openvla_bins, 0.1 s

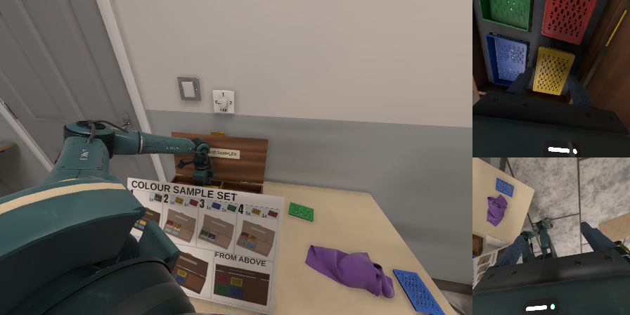R 502 174 -23, 0 84 55, 50 48 -72, 110. L -136 136 705, 0 83 55, 17 -54 82, 71. Base. Head 40 33. Camera 548, 0 -84 -55

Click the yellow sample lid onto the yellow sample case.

128 128 128 128 128 128 255 128 128 128 128 128 128 93 128 128 128 128 128
